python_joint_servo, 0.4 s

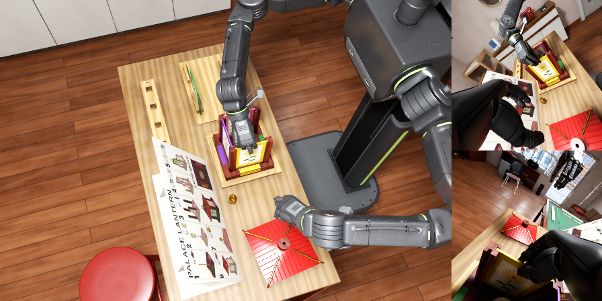R joints 83 17 -97 83 112 -49 -27, 472 85 181, -20 4 -98, 9 100 2, 0, tips 12 33 105, 20 45 106, 5 46 105, -8 36 47, -18 35 43. L joints 122 79 -124 99 126 -65 -58, 461 350 283, 0 0 -100, -37 93 0, 49, tips 13 -8 104, 20 -71 106, 5 -70 105, -8 -34 56, -18 -33 50. Torso joints 784. Base. Camera 718 598 1296, -13 -42 -90, -96 28 1
right.servo_j([1.446, 0.296, -1.693, 1.447, 1.950, -0.849, -0.468])
right.gripper.move(0.000)
right.move_thumb(0.012, 0.033, 0.105)
right.move_index(0.020, 0.045, 0.106)
right.move_middle(0.005, 0.046, 0.105)
right.move_ring(-0.008, 0.036, 0.047)
right.move_little(-0.018, 0.035, 0.043)
left.servo_j([2.134, 1.376, -2.164, 1.728, 2.200, -1.127, -1.013])
left.gripper.move(0.049)
left.move_thumb(0.013, -0.008, 0.104)
left.move_index(0.020, -0.071, 0.106)
left.move_middle(0.005, -0.070, 0.105)
left.move_ring(-0.008, -0.034, 0.056)
left.move_little(-0.018, -0.033, 0.050)
torso.move(0.784)
base.move(0.000, 0.000, 0.000)

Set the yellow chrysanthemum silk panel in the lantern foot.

right.servo_j([1.453, 0.300, -1.690, 1.453, 1.951, -0.854, -0.462])
right.gripper.move(0.007)
right.move_thumb(0.012, 0.029, 0.105)
right.move_index(0.020, 0.049, 0.106)
right.move_middle(0.005, 0.050, 0.106)
right.move_ring(-0.008, 0.035, 0.048)
left.gripper.move(0.050)
left.move_middle(0.005, -0.069, 0.105)
left.move_little(-0.017, -0.033, 0.051)
